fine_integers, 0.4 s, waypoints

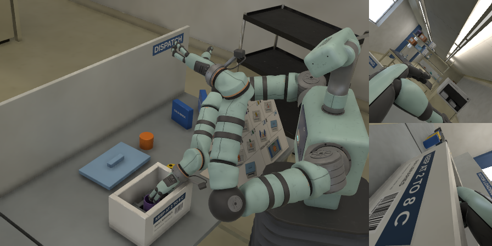R 517 67 924, 34 -12 -93, 66 74 15, 13, tips 13 26 104, 18 51 105, 4 52 105. L 443 64 1507, 23 -97 8, -97 -24 -9, 81, tips 13 10 103, 18 -89 104, 3 -89 105. Base. Camera 335 1277 2036, 8 -84 -54, -99 -14 7
51721,6724,92406,10280,25815,240,1266,1273,2582,10412,1770,5060,10469,391,5155,10524,44286,6413,150680,12762,-11092,14907,8060,1270,1026,10333,1783,-8897,10428,341,-8946,10526,0,0,0

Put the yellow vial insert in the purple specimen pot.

51742,6801,94138,10279,25813,240,3540,1272,1292,10508,1771,6600,10568,390,6543,10530,44281,6340,150686,12816,-11097,14893,8060,1268,1025,10334,1784,-8896,10429,341,-8944,10527,29,43,-3
